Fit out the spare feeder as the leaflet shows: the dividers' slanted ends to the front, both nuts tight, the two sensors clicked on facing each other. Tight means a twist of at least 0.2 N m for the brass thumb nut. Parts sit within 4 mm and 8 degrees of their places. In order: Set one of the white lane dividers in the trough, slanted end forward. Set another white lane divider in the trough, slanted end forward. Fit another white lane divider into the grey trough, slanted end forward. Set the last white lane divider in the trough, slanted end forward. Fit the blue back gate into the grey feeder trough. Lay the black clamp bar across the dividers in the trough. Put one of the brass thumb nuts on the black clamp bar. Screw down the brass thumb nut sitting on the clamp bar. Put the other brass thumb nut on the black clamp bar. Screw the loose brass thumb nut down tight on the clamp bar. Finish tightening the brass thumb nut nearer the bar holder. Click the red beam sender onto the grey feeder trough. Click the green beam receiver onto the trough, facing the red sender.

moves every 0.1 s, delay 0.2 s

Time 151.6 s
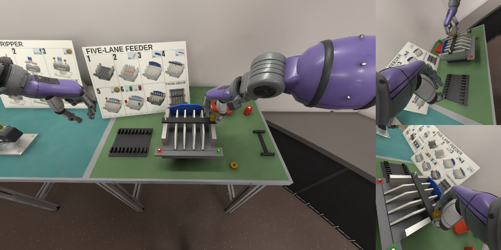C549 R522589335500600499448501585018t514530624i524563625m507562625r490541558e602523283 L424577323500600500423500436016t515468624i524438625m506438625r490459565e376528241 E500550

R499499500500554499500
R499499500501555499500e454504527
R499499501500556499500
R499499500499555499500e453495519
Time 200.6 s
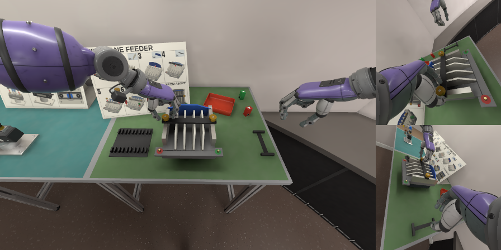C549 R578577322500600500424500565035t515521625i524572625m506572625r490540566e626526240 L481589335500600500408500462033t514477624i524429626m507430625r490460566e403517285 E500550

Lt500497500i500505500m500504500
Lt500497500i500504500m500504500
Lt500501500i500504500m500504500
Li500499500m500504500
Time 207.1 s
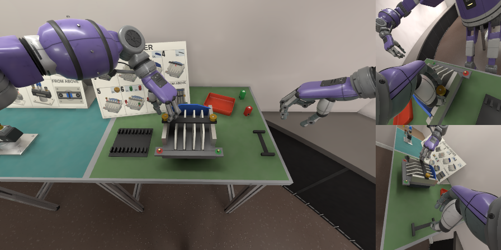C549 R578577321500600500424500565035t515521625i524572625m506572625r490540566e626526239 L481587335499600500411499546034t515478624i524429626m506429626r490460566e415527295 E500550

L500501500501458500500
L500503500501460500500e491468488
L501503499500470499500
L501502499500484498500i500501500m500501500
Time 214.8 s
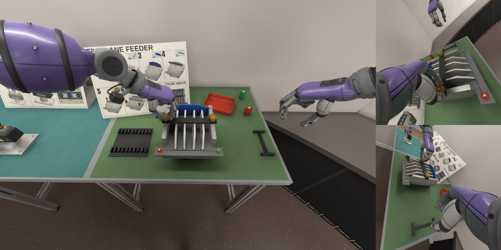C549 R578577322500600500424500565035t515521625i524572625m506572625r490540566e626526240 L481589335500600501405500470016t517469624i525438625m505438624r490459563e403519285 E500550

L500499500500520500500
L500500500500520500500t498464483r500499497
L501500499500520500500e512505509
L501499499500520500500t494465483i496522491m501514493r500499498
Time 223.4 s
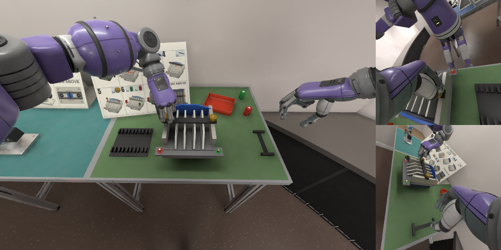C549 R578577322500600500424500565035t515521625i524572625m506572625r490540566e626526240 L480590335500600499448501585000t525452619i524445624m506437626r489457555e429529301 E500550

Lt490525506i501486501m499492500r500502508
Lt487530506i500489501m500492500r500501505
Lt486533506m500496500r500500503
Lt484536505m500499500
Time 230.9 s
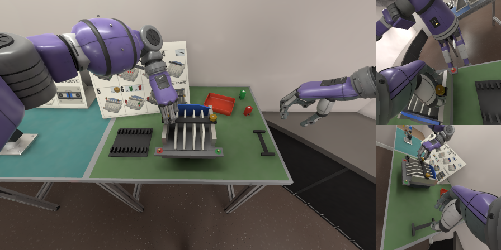C549 R578577321500600500424500565035t515521625i524572625m506572625r490540566e626526239 L481589335500600500451500587036t515479624i524428625m506428625r490460566e431529301 E500550

L500496500500499500500
L500486500t501494499i500503499m500503499r500500499
L504479500500493500500t500499500i500501500m500501500r500501500e495486498
L513480500500479500500t501493499i500503500m500504499r500500499
L520483500500467500500t500501500i500499500m500499500r500500501
L525488499500462500500t500502501m500499501e480490492
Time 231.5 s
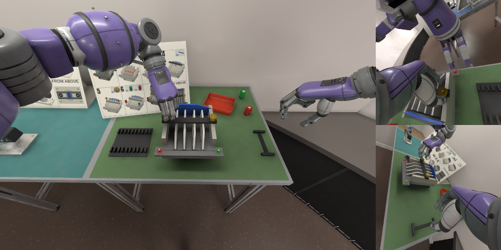C549 R578577321500600500424500565035t515521625i524572625m506572625r490540566e626526239 L481585335500600500450500586032t515476624i524430625m506429625r490460566e430526300 E500550

L529493499500461500500i500499500m500498501e483488492
L530496499500461499500e486487493
L530498499500460499500e490485494
L530498500501460499500e496476494
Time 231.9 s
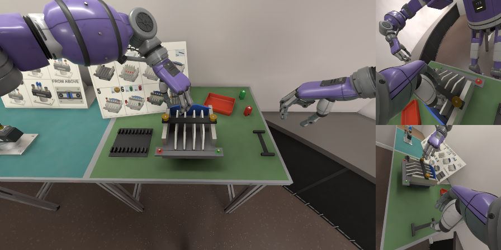C549 R578577322500600500424500565035t515521625i524572625m506572625r490540566e626526240 L492579335499600500411499546033t515477624i524429625m506429625r490460566e423522298 E500550

L531499500501461499500e506468496
L530501499500463499500e519460497
L528502499500466499500e534451496
L522503499501472499500e542450493
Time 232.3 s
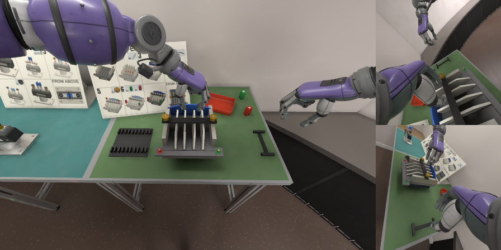C549 R578577321500600500424500565035t515521625i524572625m506572625r490540566e626526240 L505578335499600500401499489034t515478625i524429625m506429625r490460566e422511296 E500550

L516503499501478500500e548454489
L515502499501480500500
L513504500501482500500e565461479
L509504501500485500500e547478485
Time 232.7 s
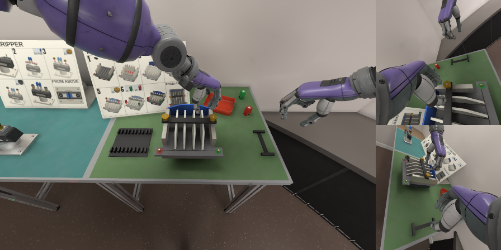C549 R578577321500600500424500565035t515521625i524572625m506572625r490540566e626526240 L514579335500600500413500451034t515478625i524429625m506429625r490460566e439491293 E500550

L506505499499488500500e518496496
L505504501500489500500e497508506
L506505501500490499500e489514511
L506503501500490499500e491513510
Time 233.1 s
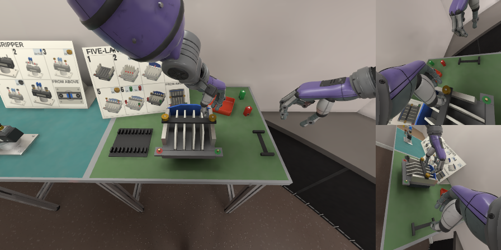C549 R578577322500600500424500565035t515521625i524572625m506572625r490540566e626525240 L519581335499600500429499430034t515478625i524429625m506429625r490460566e458481287 E500550

L505504500500490500500e494513509
L503503500501493500500
hold
L500500500500500500500
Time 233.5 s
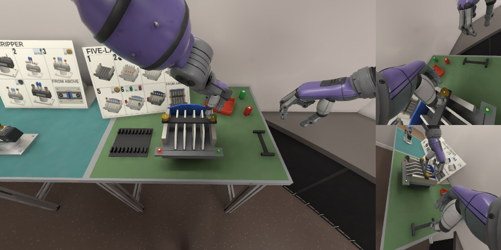C549 R578577321500600500424500565035t515521625i524572625m506572625r490540566e626526240 L521583335500600500440500420034t515478625i524429625m506429625r490460566e454486291 E500550

hold
hold
L500505500
L500510500e495513508
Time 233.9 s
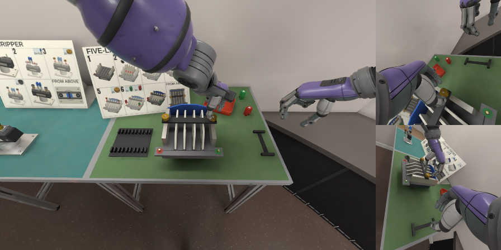C549 R578577321500600500424500565035t515521625i524572625m506572625r490540566e626526240 L522583335500600500442500419034t515478625i524429625m506429625r490460566e454487292 E500550

L500513501e493517510
L500512501e494515508
L500508500e494512506
L501504499e495508504
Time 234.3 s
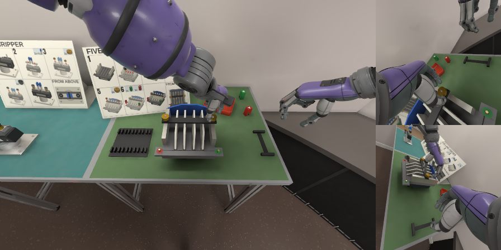C549 R578577322500600500424500565035t515521625i524572625m506572625r490540566e626526240 L522587335500600500442500419034t515478625i524429625m506429625r490460566e452492294 E500550

L500501500e497504502
Le498502501
hold
Lt500495500i500501501m500503500
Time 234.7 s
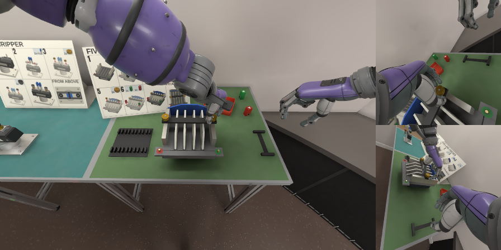C549 R578577321500600500424500565035t515521625i524572625m506572625r490540566e626526240 L522589335500600500442500419034t515478625i524429625m506429625r490460566e451495296 E500550

Lt500493500i500504501m500505500
Li500504500m500505500
Lt500494500i500507500m500505500
Lt500500499i500507500m500505500
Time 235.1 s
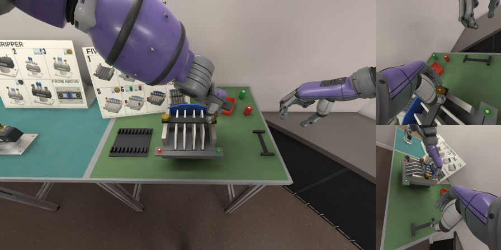C549 R578577322500600500424500565035t515521625i524572625m506572625r490540566e626526240 L522589335500600500442500419026t515473625i524431626m506432625r490460566e450495296 E500550

Lm500505500
Li500501499m500505499
Lt501489498i499505498m500503498r500500499
Lt503474493i498512496m500508496r500500497
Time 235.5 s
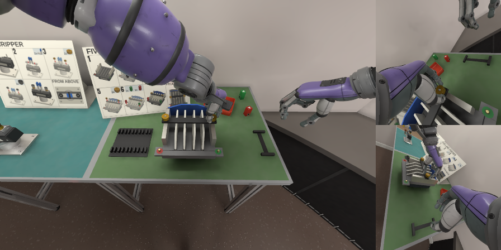C549 R578577321500600500424500565035t515521625i524572625m506572625r490540566e626526240 L522589335500600500442500419022t515473625i524436626m506437626r490460566e450495296 E500550

Lt503469489i498515495m500511494
L500500500500501500500i498515495r500500497
L501500500500508500500i497516495m499512495r500500497e491505502
L501500500500516500500t504471489i497517494m499512495r500500497e483511504
L501500499500519500500t504472489r500500497e482515505
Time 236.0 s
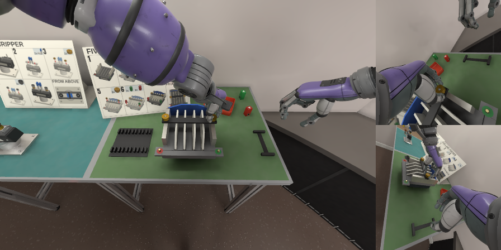C549 R578577322500600500424500565035t515521625i524572625m506572625r490540566e626526240 L522589335500600500441500419017t515470624i524437626m507438624r490460563e450495296 E500550

L500500499500520500500t503471489r500500497e483514504
L501500499500519500500t502471488e482517504
L501500499500519500500t501468486i496519493m500514494r500499497
L500500499500520500500t500464483i496520492m500515493
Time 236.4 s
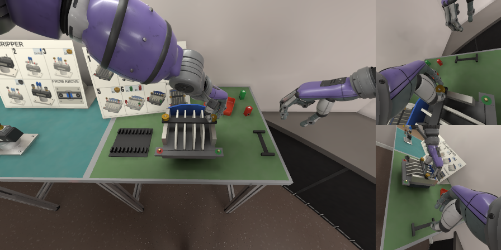C549 R578577322500600500424500565035t515521625i524572625m506572625r490540566e626526239 L522589335500600500422500437016t518469624i525437626m506439625r490460560e443501298 E500550

L501500499500520500500t499464482i496522491
L500500498500520500500r500499499
L500500498500521500500
L501500498500520500500
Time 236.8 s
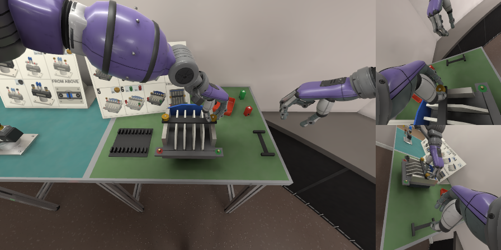C549 R578577321500600500424500565035t515521625i524572625m506572625r490540566e626525239 L522589335500600500409500458016t520469624i524437626m506440624r490459557e437510300 E500550

L501500498500520500500t496464483r499499499
L500500498500520500500
L500500498499520501500
L500500498499521501500t493464483
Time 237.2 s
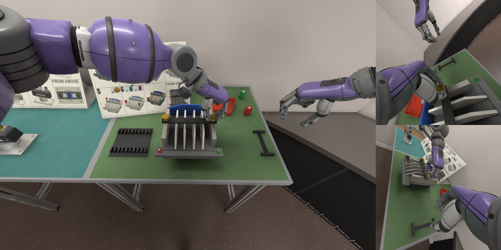C549 R578577321500600500424500565035t515521625i524572625m506572625r490540566e626525239 L522589335501600501401501490015t522469624i525437626m506441624r490458556e434522301 E500550

L500500497500521501500e513510503
L500500497500521501500
L500500498500521501500t489465483
L500500498500521501500
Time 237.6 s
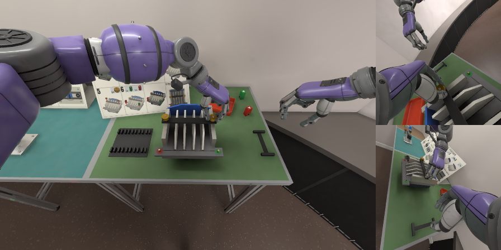C549 R578577321500600500424500565035t515521625i524572625m506572625r490540566e626525239 L522589335501600500402501518014t523468624i525437626m505441624r489457555e438529302 E500550

L499500497500519501500
L499500497500513501500t486466483m500512494
hold
hold
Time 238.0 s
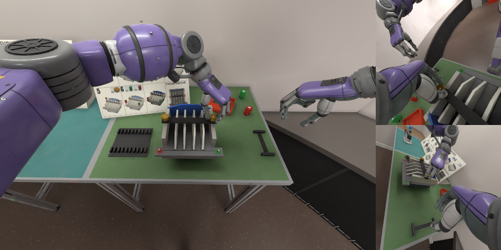C549 R578577321500600500424500565035t515521625i524572625m506572625r490540566e626525239 L522589335501600500411501545013t525467624i525437626m505442624r489457555e445532303 E500550

hold
Lt491472488i496517494m502510495
Lt495491497i499506498m501503498
Lt500501500i500499500m500499500
Lt499501500
Lt498502500i500498500m500498500
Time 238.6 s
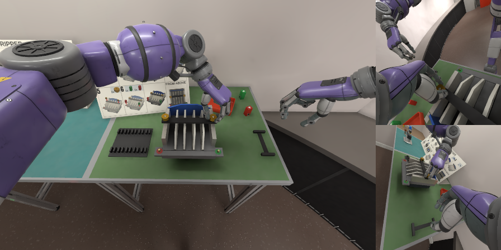C549 R578577321500600500424500565035t515521625i524572625m506572625r490540566e626525239 L522589335501600500413500549014t526467624i525436626m504441624r489457555e446533303 E500550

Lt498502500i500498500m500498500
L499500500t497505500i500495500m500495500r500501502
L500500500500500500500t494509500i499494499m501490500r500501505
L500500500t493507500m502489500r501502508
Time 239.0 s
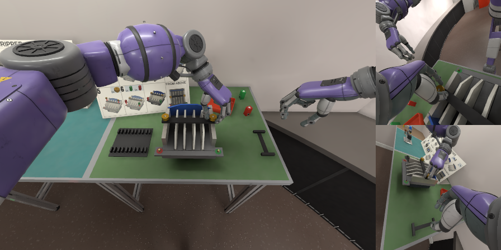C549 R578577321500600500424500565035t515521625i524572625m506572625r490540566e626526239 L522589335500600500413500549020t525470624i525434626m503438625r489457555e447533304 E500550

Lt494504501m503494501r501502507
Lt496501500i499500500
Lm501501500r500500503
Lm500501500r500500502
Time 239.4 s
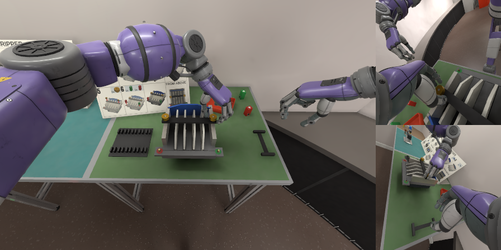C549 R578577321500600500424500565035t515521625i524572625m506572625r490540566e626526239 L522589335500600500413500549035t517478624i524428625m506427625r490460564e446533304 E500550

Lt499500500
hold
L500500500500499500500
L500499500500493500500e493494499
L499497500500485500500
L499495500500473500500
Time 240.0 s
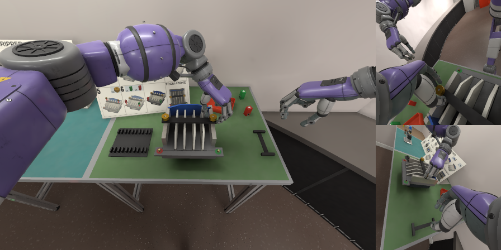C549 R578577321500600500424500565035t515521625i524572625m506572625r490540566e626526239 L522589335500600500413500549034t515478624i523429625m506429625r490460566e446533304 E500550

L500497500500462500500e471478495
L500497500500459500500
L501498500500462500500e492458494
L501499500500466499500
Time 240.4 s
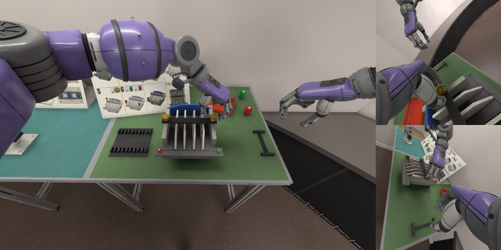C549 R578577322500600500424500565035t515521625i524572625m506572625r490540566e626526240 L522588335499600500400499504034t515478624i523429625m506429625r490460566e437527302 E500550

Re500500501 L501500500500471499500e515452492
L500500500500474500500e524455491
L499500499500476500500e521468492
L500501499499474500500e511488497
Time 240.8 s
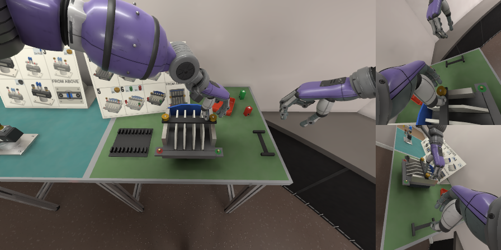C549 R578577322500600500424500565035t515521625i524572625m506572625r490540566e626526240 L522588335500600500410500457034t515478624i523429625m506429625r490460566e438507300 E500550

L501502500500472500500e498511504
L501503501501471500500e494521507
L500502501501478499500e496519506
L500502501500487499500t500499500i500501500m500502500e499513504
